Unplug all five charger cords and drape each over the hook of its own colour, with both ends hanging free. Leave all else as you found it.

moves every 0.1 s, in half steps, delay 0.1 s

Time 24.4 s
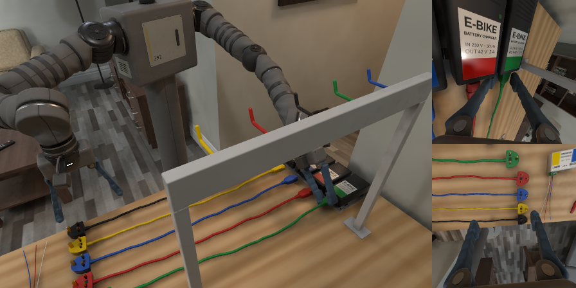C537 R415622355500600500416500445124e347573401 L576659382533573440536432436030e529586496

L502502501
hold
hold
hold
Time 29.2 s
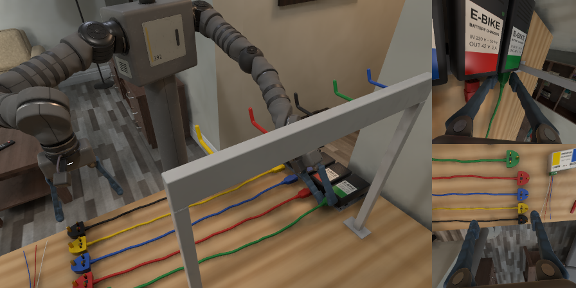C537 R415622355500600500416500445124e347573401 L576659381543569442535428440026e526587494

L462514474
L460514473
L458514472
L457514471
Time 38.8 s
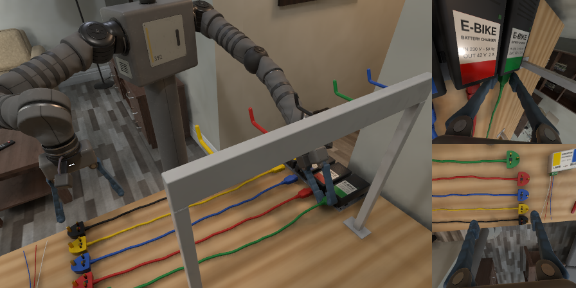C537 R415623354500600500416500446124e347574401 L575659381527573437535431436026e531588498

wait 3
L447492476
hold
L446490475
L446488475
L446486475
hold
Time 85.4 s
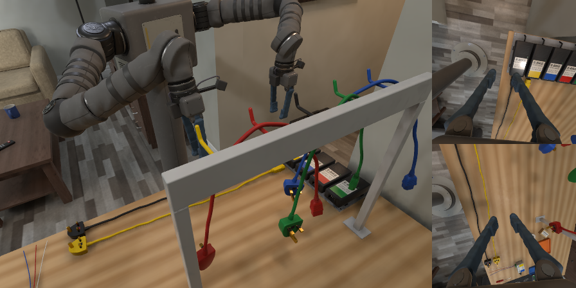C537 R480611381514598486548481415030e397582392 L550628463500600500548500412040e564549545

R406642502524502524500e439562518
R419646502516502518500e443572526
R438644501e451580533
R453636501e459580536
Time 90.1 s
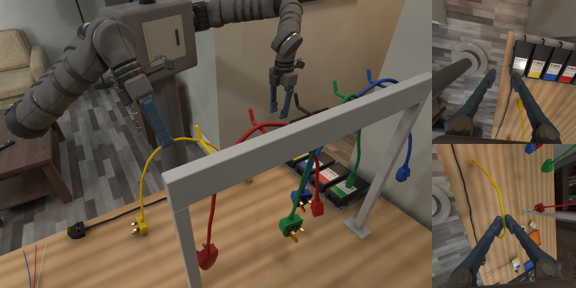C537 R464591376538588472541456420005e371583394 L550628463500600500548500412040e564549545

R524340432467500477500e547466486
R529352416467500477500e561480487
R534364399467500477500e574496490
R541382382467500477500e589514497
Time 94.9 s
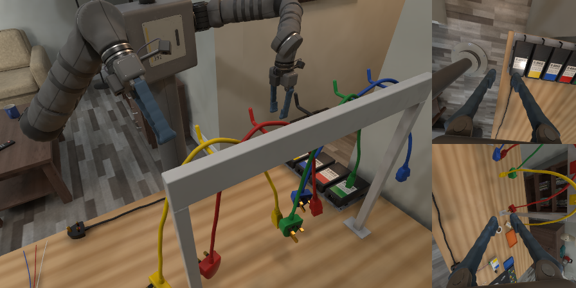C537 R468580361543580458537442428030e378585393 L550628463500600500548500412040e564549545

R455632605540502540500e474484500
R457636599540502540500e483496502
R459642593538502538500e492510504
R463646585535502536500e498524506
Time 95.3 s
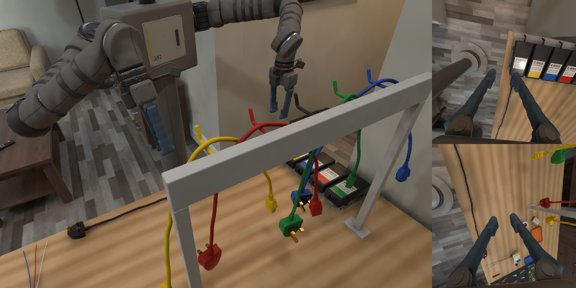C537 R461601378524594476546467417030e373582393 L550628463500600500548500412040e564549545

R467648576532502533500e503538510
R473650566529502528500e505556517
R476652555523502523500e501570524
R482646542514502514500
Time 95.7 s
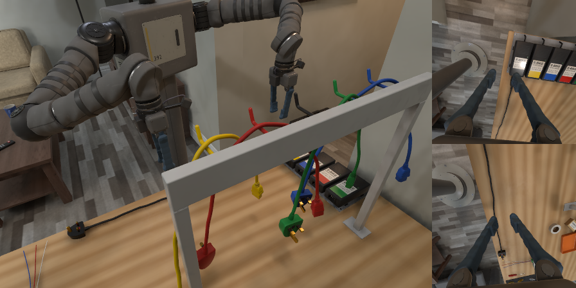C537 R456624391506600494549492413030e373587395 L550628463500600500548500412040e564549545

R488634531
R493612518
R495588509
R499554504
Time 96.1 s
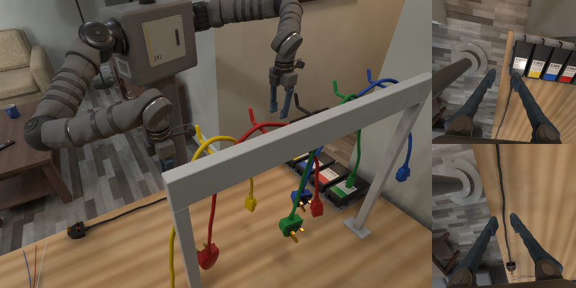C537 R453647396500600500548501412030e372599399 L550628463500600500548500412040e564549545

hold
R500510500
hold
hold
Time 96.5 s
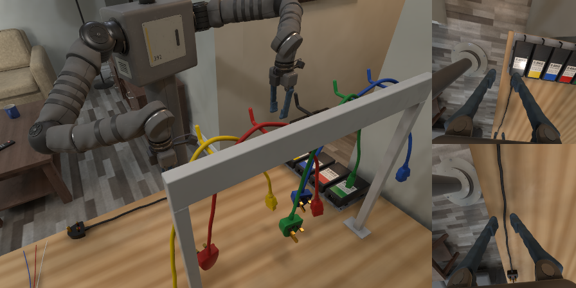C537 R453653397500600500548500412030e371603402 L550628463500600500548500412040e564549545

hold
hold
hold
R500528497500510500500e500520513
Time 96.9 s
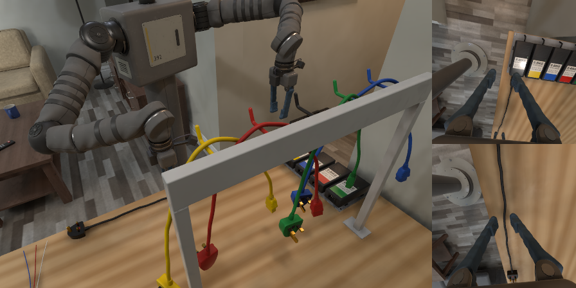C537 R453654397500600500548500412030e371603402 L550628463500600500548500412040e564549545

R500554497500520500500e499534520
R500564497500520500500e498540524
R500554497
R498534499
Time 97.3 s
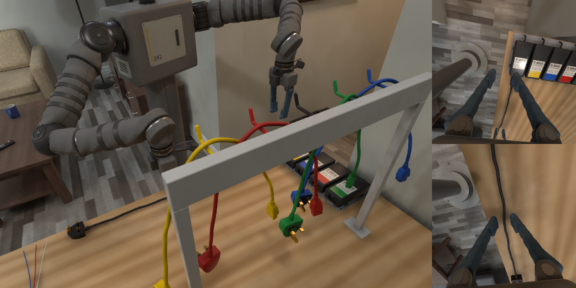C537 R453660396500600501542501409030e371607404 L550628463500600500548500412040e564549545

hold
hold
R500504500500500500470
hold
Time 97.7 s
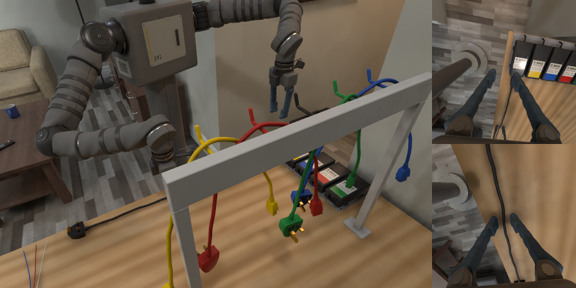C537 R453663396500600500539500408030e371609405 L550628463500600500548500412040e564549545

hold
hold
hold
hold
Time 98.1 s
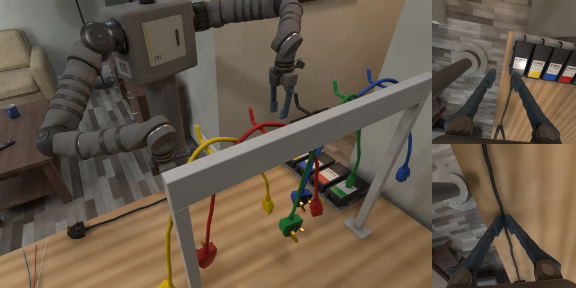C537 R453664396500600500539500408005e371610406 L550628463500600500548500412040e564549545

hold
R500500500
hold
hold
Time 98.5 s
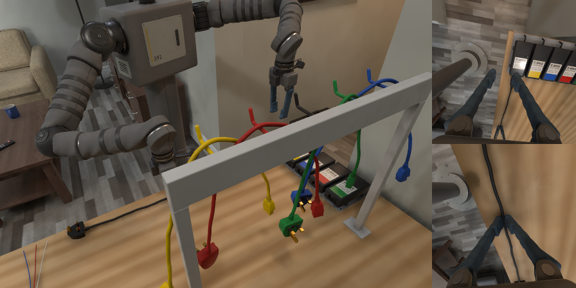C537 R453664396500600500539500408005e371610406 L550628463500600500548500412040e564549545

hold
hold
R500472500
R500442500
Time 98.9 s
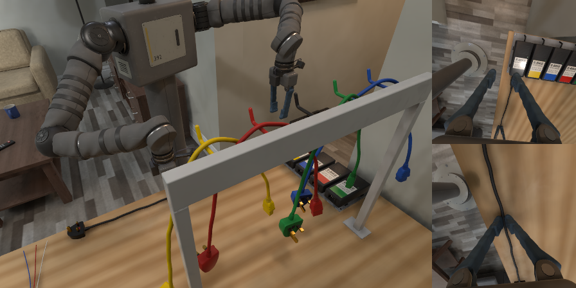C537 R453664396500600500539500408005e371610406 L550628463500600500548500412040e564549545

R503402500497500498500
R504374501495498493500
R507350498490496487500e490424464
R510336497485494480500e487424469
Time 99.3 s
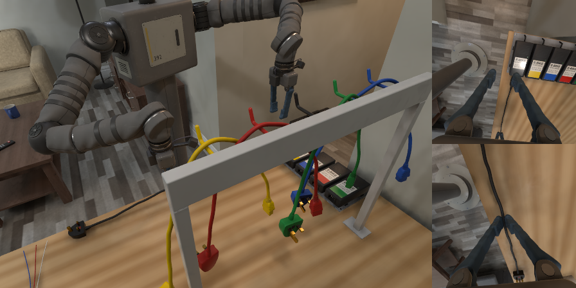C537 R454651396502600498540498408005e371602401 L550628463500600500548500412040e564549545

R514330498479492475500e486426473
R520328498478492473500e490424474
R525328494477492471500e499426476
R530328491477494471500e509430476
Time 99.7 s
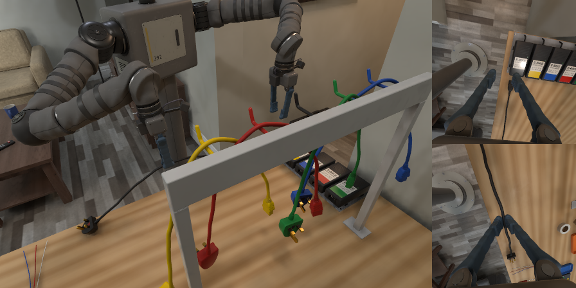C537 R456625396514598488542483411005e368590396 L550628463500600500548500412040e564549545

R537328486478494470500e520434478
R545330482478494470500e532438479
R556334478477496471500e550442479
R565340470474496474500e565444480
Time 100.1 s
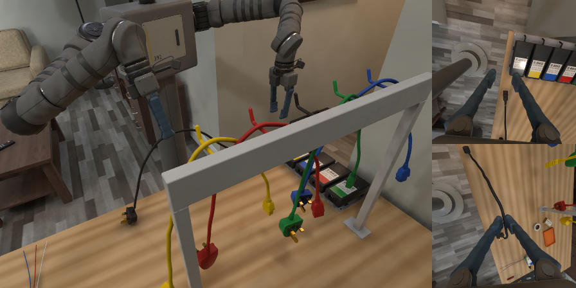C537 R461597394530592477540465415005e371579393 L550628463500600500548500412040e564549545

R578346460473498476500e581448482
R587354452472498478500e595456486
R599366440469498478500e603468493
R608378432469496478500e604476498
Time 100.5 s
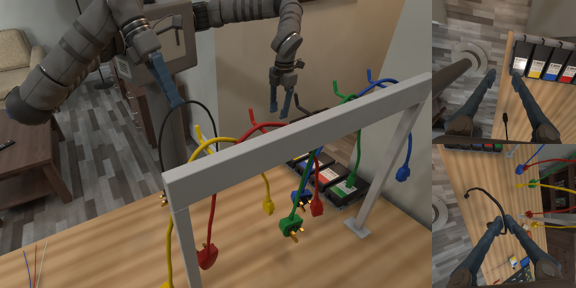C537 R473572388543584465536449422005e383570390 L550628463500600500548500412040e564548545

R618394423469498478500e615500507
R624408415469498478500e627524517
R629426406469498478500
R631444400470498476500
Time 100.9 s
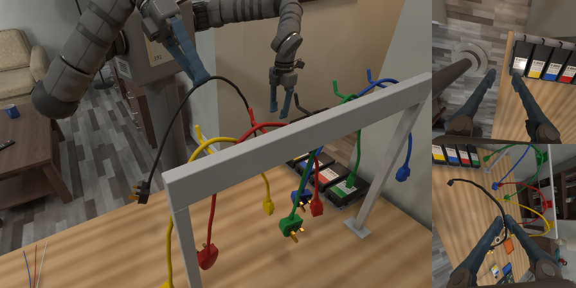C537 R491554376552572454531434432005e401567390 L550628463500600500548500412040e564548545

R624460399475498480500
R614474402480500484500
R591484414485500490500
R570492431
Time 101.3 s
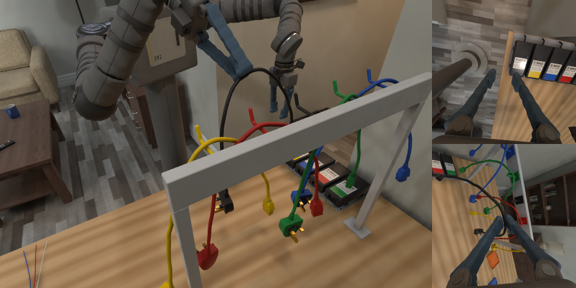C537 R511546360559560447525423441005e421572395 L550628463500600500548500412040e564548545

R542498454
hold
R509502489497502498500
hold
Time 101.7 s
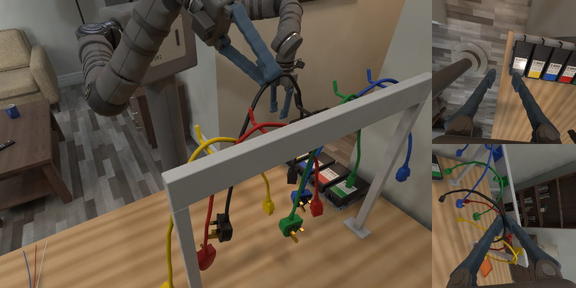C537 R520544351561557444524420444005e426571397 L550628463500600500548500412040e564548545

R501500498
hold
hold
hold
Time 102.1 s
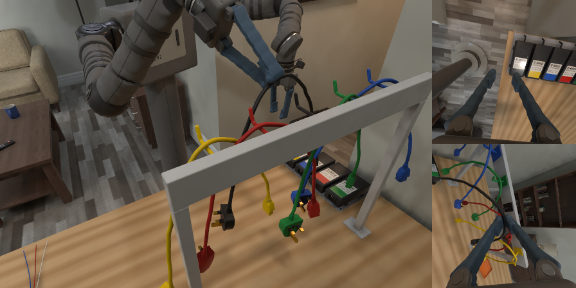C537 R520545351560556443523420445005e426571397 L550628463500600500548500412040e564549545

hold
hold
hold
R512500476
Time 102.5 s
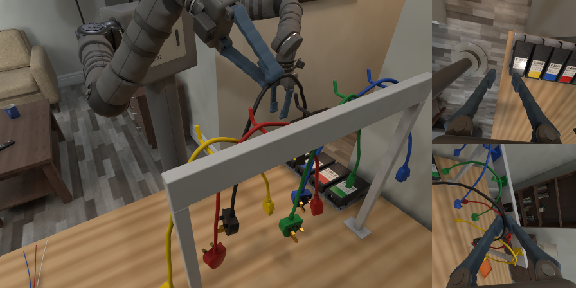C537 R520545351560556443523420445005e426571397 L550628463500600500548500412040e564549545

R523502455501500498500
R529506444
R528514448
R524528457
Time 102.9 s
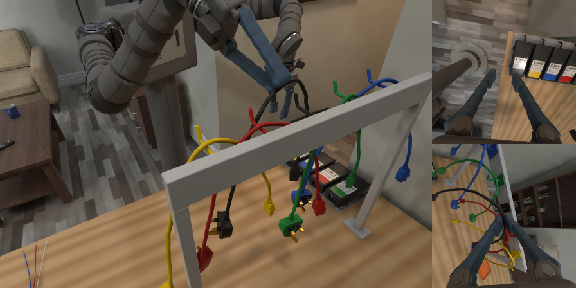C537 R523545345561557444523420444005e428569397 L550628463500600500548500412040e564549545

R519540467
R512548479
R506548489498498499525
R502536494
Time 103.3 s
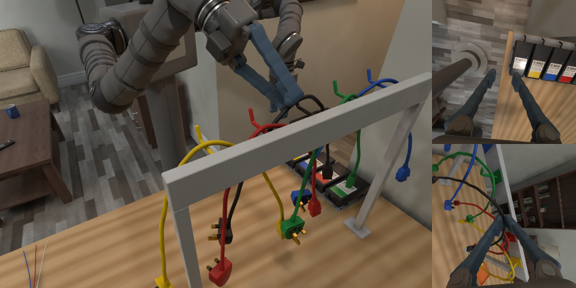C537 R526550340561556444522420444005e429570398 L550628463500600500548500412040e564549545

hold
R500508500500500500500
hold
hold
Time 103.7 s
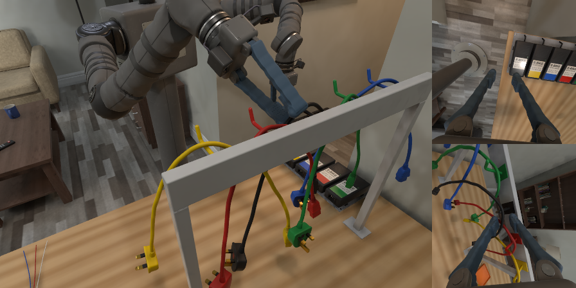C537 R526555339561556444522420445030e427573398 L550628463500600500548500412040e564549545

hold
hold
hold
hold
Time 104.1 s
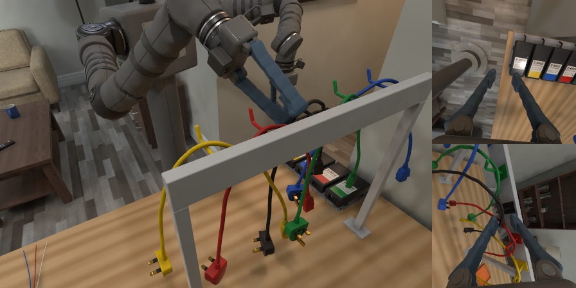C537 R526555339561556444522420445030e427573398 L550628463500600500548500412040e564549545

hold
hold
hold
hold
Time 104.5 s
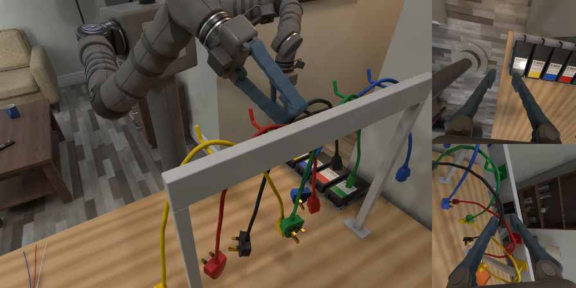C537 R526555339561556444522420445030e427573398 L550628463500600500548500412040e564549545

R488500521
R472500544
R451498568500502500500
R435496581500506503540
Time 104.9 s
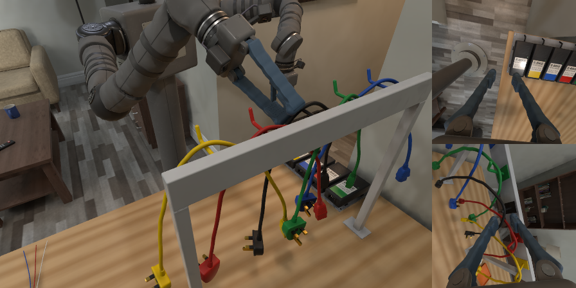C537 R525555342561556444522420445030e426575397 L550628463500600500548500412040e564549545

R421492586500512503540
R411488583499518504540
R406484573499520504540e473506492
R406482563498522506540
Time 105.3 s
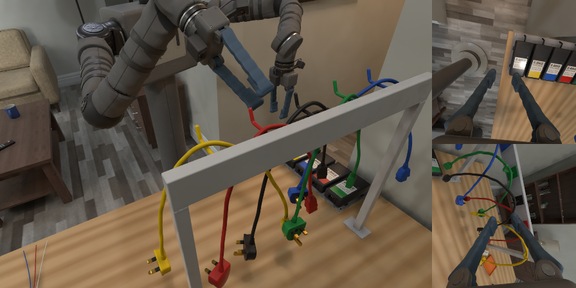C537 R513553355558555440520419444046e420579396 L550628463500600500548500412040e564549545

R416482548499518504540
R430484534499514504540
R452488518500510503540
R474494510500506503533
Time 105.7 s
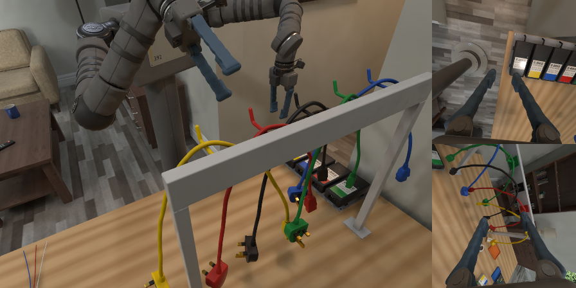C537 R500551364551555434515419443091e415579394 L550628463500600500548500412040e564549545

hold
hold
hold
hold
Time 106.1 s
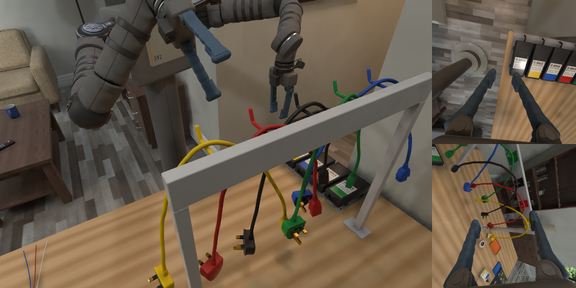C537 R497550365549556433515419443124e414577393 L550628463500600500548500412040e564549545

hold
hold
hold
hold
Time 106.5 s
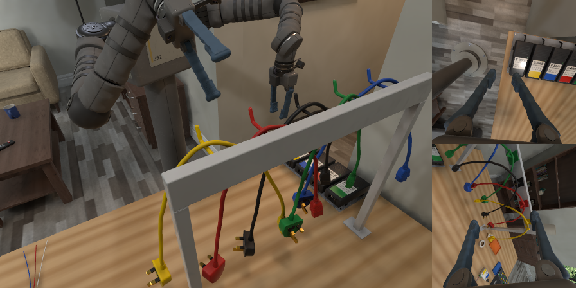C537 R496550365549556433515419443124e414577393 L550628463500600500548500412040e564549545

hold
hold
hold
hold
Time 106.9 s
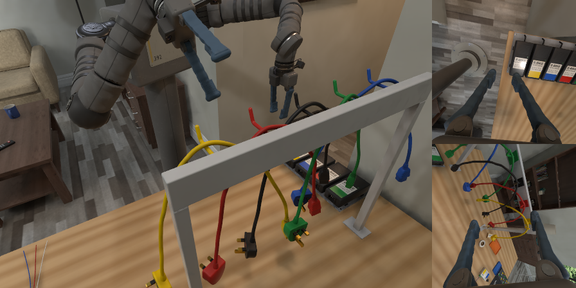C537 R496550365548556433515419443124e414577393 L550628463500600500548500412040e564549545

hold
hold
hold
hold
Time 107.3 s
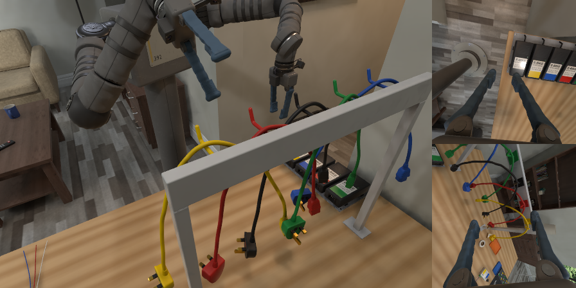C537 R496550365549556433515419443124e414577393 L550628463500600500548500412040e564549545

hold
hold
hold
hold
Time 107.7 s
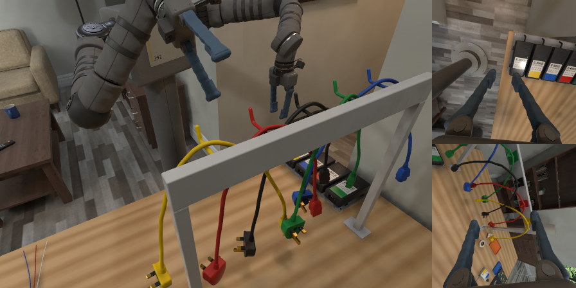C537 R496550365549556433515419443124e414577393 L550628463500600500548500412040e564549545

hold
hold
hold
hold
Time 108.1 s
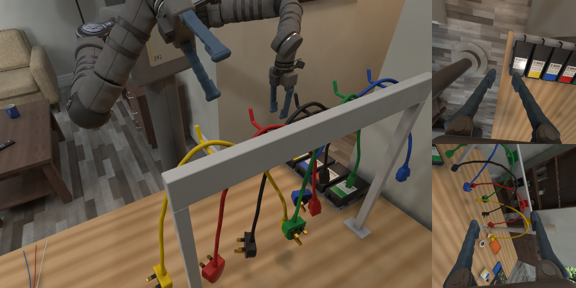C537 R496550365549556433515419443124e414577393 L550628463500600500548500412040e564549545

hold
hold
hold
hold
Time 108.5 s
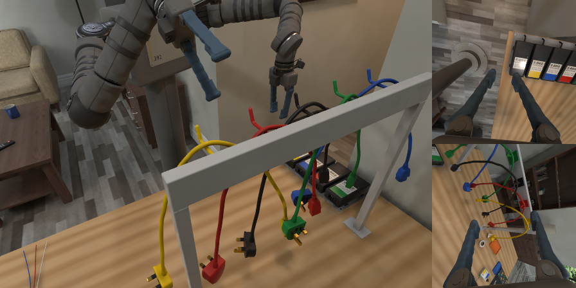C537 R496550365549556433515419443124e414577393 L550628463500600500548500412040e564549545

hold
hold
hold
hold
